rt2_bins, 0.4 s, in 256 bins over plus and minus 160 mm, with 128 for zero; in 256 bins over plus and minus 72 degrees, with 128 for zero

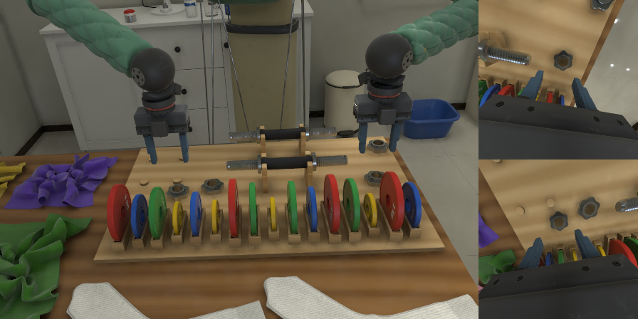R 778 20 122, 0 0 -100, -28 96 0, 62. L 636 470 117, 0 0 -100, -28 96 0, 56. Camera 1484 444 613, -79 -29 -54, -30 95 -7

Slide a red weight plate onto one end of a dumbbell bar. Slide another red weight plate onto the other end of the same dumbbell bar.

0 181 111 145 128 128 128 165 191 100 144 128 128 128 168
